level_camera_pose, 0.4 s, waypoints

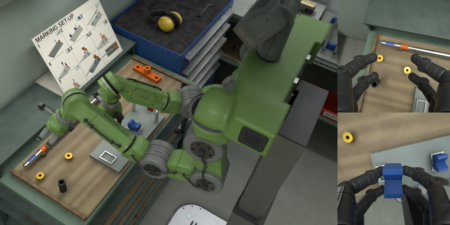R -127 1138 910, -7 99 8, 67 -1 74, 24, tips 18 -21 146, 18 19 146, -18 19 146, -18 -21 146. L -319 1066 805, -47 86 18, 35 0 94, 54, tips 18 35 147, 18 -35 147, -18 -35 147, -18 35 147. Base. Camera 1315, 7 75 66, 100 -10 0
R468784477493599508567499574024t500500500i500500500m500500500r500500500 L420766451453586518535500594054t500500500i500500500m500500500r500500500 B500500500

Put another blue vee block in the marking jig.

R469805465492600505551500586009t500522490i500468484m500468484r500530486
